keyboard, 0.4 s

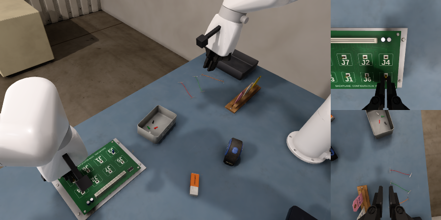R 192 405 621, -17 98 -12, -61 0 79, 12. L -195 523 259, 0 100 0, -69 0 -72, 3. Camera 572, 7 72 69, 100 -9 0

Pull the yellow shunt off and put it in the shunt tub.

L> r8 x3
